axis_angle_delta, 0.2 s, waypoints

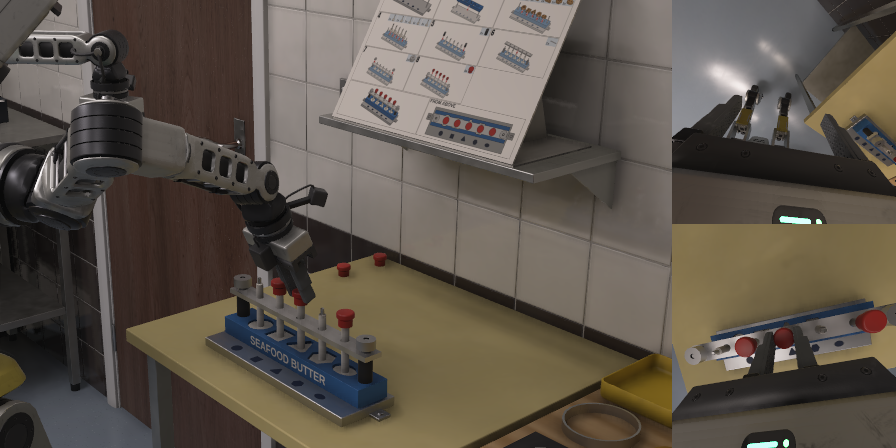R 223 -521 140, 37 -17 -91, -42 -91 0, 25. L 400 -47 249, 0 0 -100, 0 -100 0, 110. Base. Camera -1106 -1205 757, 86 40 -32, 43 -90 0

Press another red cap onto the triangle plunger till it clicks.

right position: -0.1 0.0 0.2; rotation: 0.91 0.41 -0.01 0.9; gripper: 3.6
left position: 0.1 -0.2 0.0; rotation: 0.89 0.46 -0.01 0.1
base: 0.0 0.0 0.0
